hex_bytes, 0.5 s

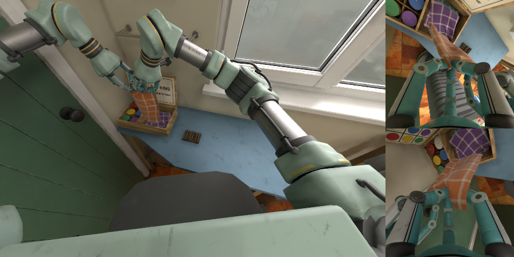R -196 315 450, -43 87 24, 25 37 -90, 1, tips 0 -9 144, 7 5 144, -8 1 143. L -260 316 462, 35 93 11, 60 -31 74, 3, tips 0 11 145, 8 -4 145, -9 -3 145. Base. Head -6 52. Camera 617, 0 79 62, 100 0 0

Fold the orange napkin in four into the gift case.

8E1901A057EE7FA7BCFFF80080080080080080080080080084A73EA4B7E881F7C3FFF800800800800800800800800800800800800800800
